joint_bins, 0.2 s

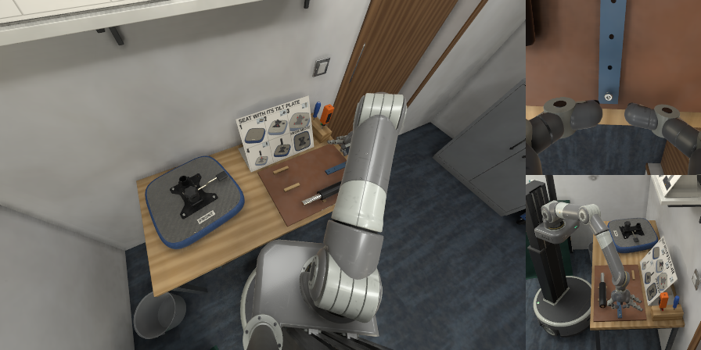R joints 12 64 -15 71 5 56 -78, 697 -229 85, 2 2 -100, 86 51 2, 20, tips 0 -22 158, 30 125 157, 0 21 160, -30 125 157. Torso joints 856. Base. Head 5 57. Camera 10 162 931, 54 5 -84, 9 -100 0

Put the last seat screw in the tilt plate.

132 137 129 119 128 128 126 33 128 128 128 128 128 128 128 128 128 128 128 128 128 128 128 128 128 128
